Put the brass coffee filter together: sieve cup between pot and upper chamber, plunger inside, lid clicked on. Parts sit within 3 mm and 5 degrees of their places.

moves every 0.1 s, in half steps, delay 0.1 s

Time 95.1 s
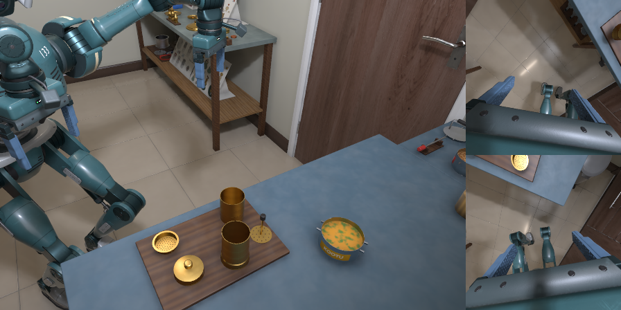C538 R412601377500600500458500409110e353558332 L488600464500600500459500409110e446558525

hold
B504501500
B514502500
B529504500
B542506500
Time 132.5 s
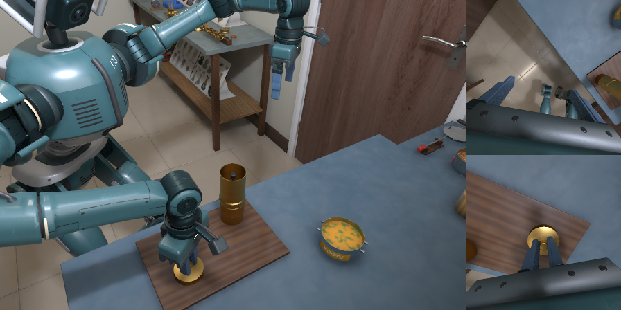C538 R481653344500600499458500409017e414581314 L538600449500600500459500409110e496558510

R502458504
R505432512
R513412523
R521402533e521456521
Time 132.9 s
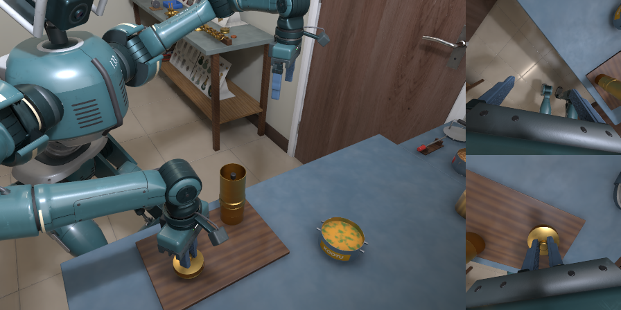C538 R482643346501600499458500409017e414576315 L538600449500600500459500409110e496558510

R528402545e533450531
R534408555e540452538
R537416564e546458544
R541422568e550462550
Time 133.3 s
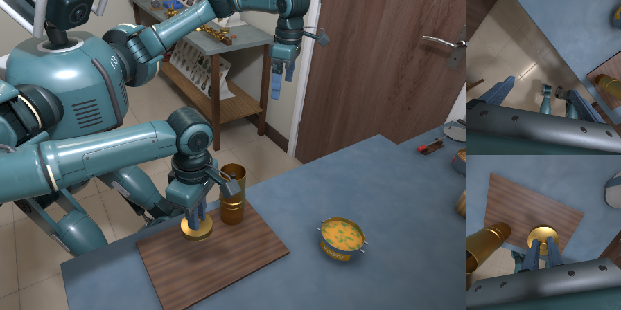C538 R488623356500600499458499409017e422566323 L538600449500600500459500409110e496558510

R545430572e554464558
R549436578
R547446578
R545458574
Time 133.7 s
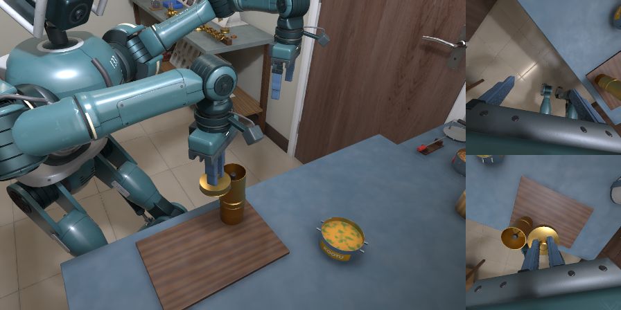C538 R497608372500600499458499409017e434560337 L538600449500600500459500409110e496558510

R536476558
R524494539
R511504518
R504504506
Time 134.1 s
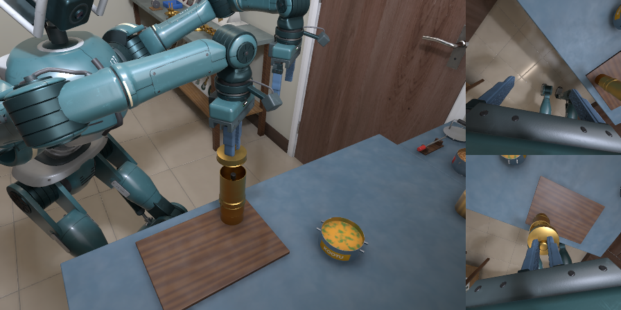C538 R504604383500600499458499409017e440559345 L538600450500600500459500409110e496558510

hold
hold
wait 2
R500512500
R500526500
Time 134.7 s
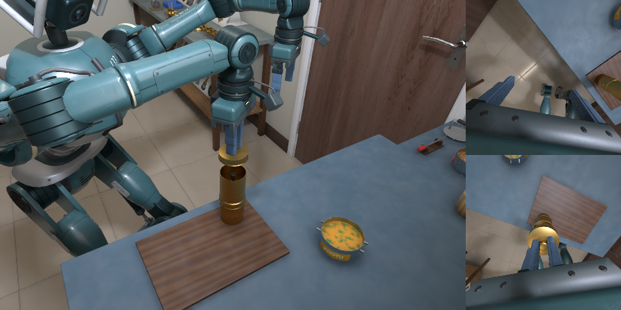C538 R504605383501600499458499409017e440559345 L538600449500600500459500409110e496558510

R500542500
R500550500
R500546500e502514492
R500534498e500508494
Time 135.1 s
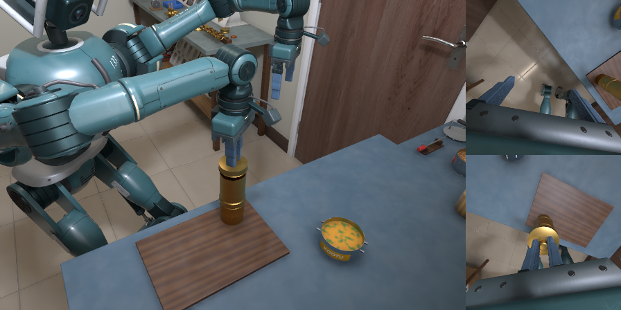C538 R504615383500600499458499409017e440563343 L538600449500600500459500409110e496558510

R500524500
R500522500
R500520500
R500516500
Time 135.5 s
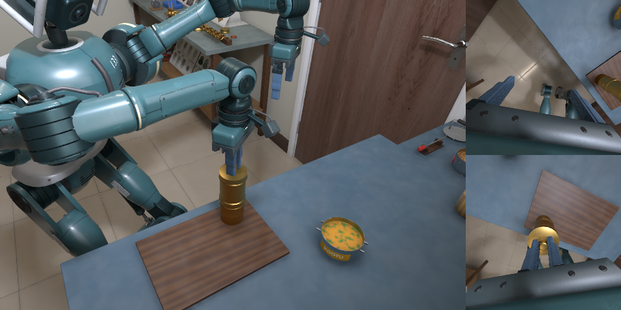C538 R504619383501600499458500409017e441564342 L537600450500600500459500409110e496558510

hold
R500516500
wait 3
R500508500
R500500500
R500492500
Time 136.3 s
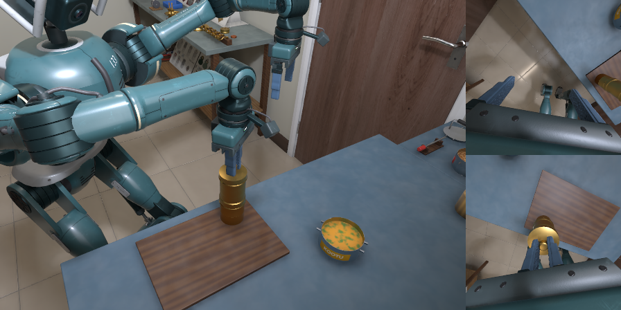C538 R504619383501600499458499409017e441564342 L537600450500600500459500409110e496558510

R500484500
hold
R500492500
hold
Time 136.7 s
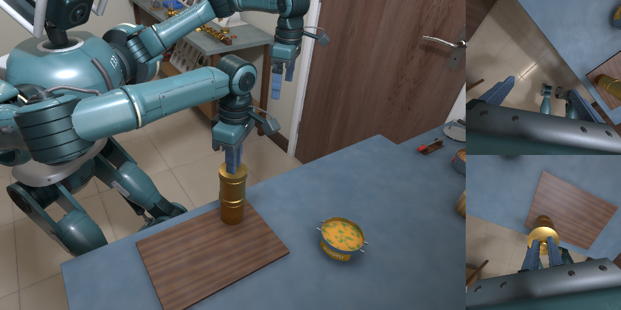C538 R504617383500600499458499409017e441564342 L538600449500600500459500409110e496558510

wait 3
R500502500
R500506500
R500510500
R500510500
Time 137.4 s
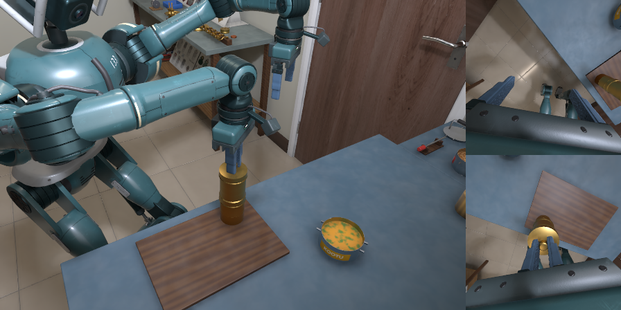C538 R504618383501600499458499409017e441564342 L538600449500600500459500409110e496558510

hold
hold
hold
R500500500500500500521
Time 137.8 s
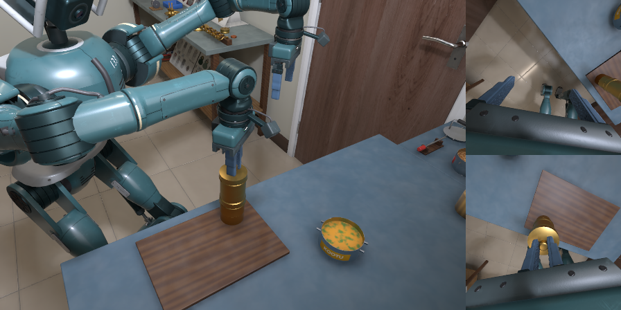C538 R504619383501600499458499409017e441565342 L538600449500600500459500409110e496558510

hold
hold
hold
hold
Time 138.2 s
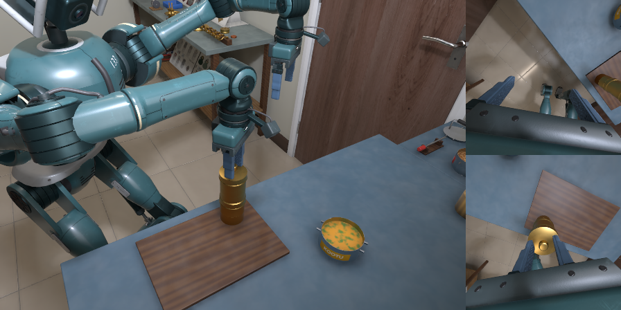C538 R504619383501600499458500409038e441564342 L538600449500600500459500409110e496558510

hold
R500494500
R500482500
R500460500
R500434500
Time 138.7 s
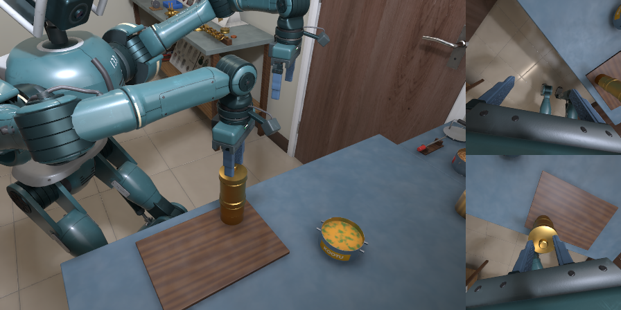C538 R504615383501600499458499409038e440563343 L538600449500600500459500409110e496558510

R498416500
R498410500
R500424502e495466524
R500448500e495474520
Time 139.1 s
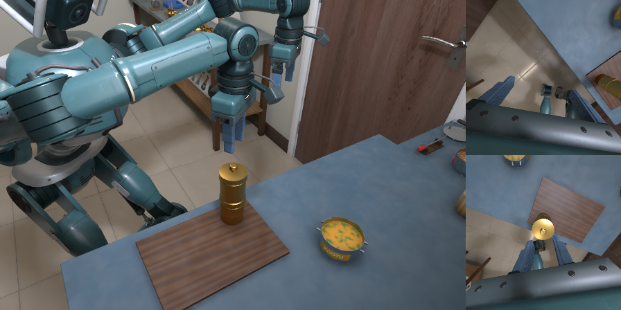C538 R504597383501600499458500409038e439556347 L538600449500600500459500409110e496558510

R500472500
R500490500
hold
hold
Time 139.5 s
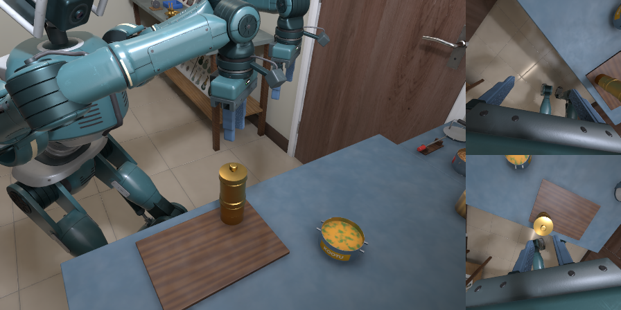C538 R504594383501600499458499409038e439554348 L538600449500600500459500409110e496558510

hold
hold
hold
hold
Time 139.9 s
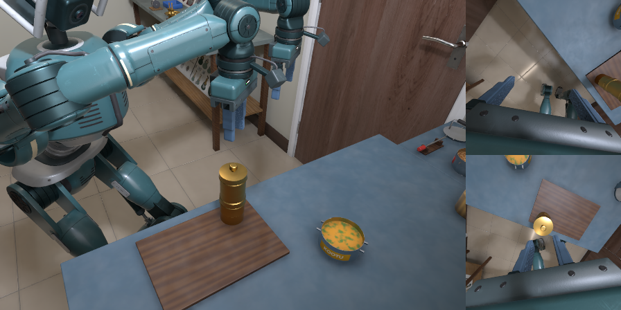C538 R504594383501600499458499409038e439554348 L538600449500600500459500409110e496558510

hold
hold
